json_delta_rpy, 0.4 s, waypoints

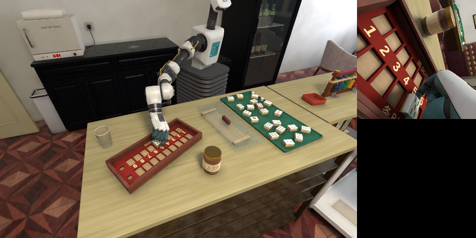R 461 -784 31, -3 -45 -89, 99 8 -8, 21, tips 16 23 124, 15 72 125, 6 45 62, -10 43 56, -22 41 51. Base. Camera 1004 -1081 611, -63 50 -60, 64 77 -3

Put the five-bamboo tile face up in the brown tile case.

{"arm": {"position": {"x": 0.5, "y": -0.1, "z": 2.2}, "rotation": {"roll": -0.5, "pitch": -0.1, "yaw": 0.2}, "grip": 0.21, "thumb": {"thumb_x": 0.0, "thumb_y": -0.6, "thumb_z": 0.0}, "index": {"index_x": -0.1, "index_y": 0.6, "index_z": 0.0}, "middle": {"middle_x": 0.0, "middle_y": -0.8, "middle_z": 0.6}, "ring": {"ring_x": -0.2, "ring_y": -0.2, "ring_z": -0.1}, "little": {"little_x": 1.2, "little_y": -1.8, "little_z": 1.4}}, "base": {"forward": -0.1, "left": -0.4, "turn_left": 0.0}}
